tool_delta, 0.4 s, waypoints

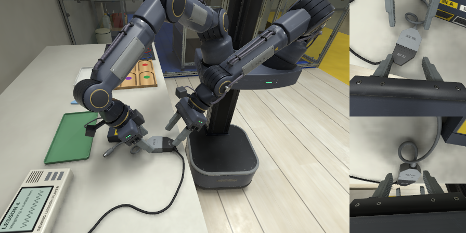R -80 436 400, 47 87 18, -35 0 94, 65. L 3 442 432, -57 80 -21, -34 0 94, 63. Camera 1284, 1 64 76, 100 -2 0

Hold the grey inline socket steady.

R500501431500500500500 L500501430500500500500
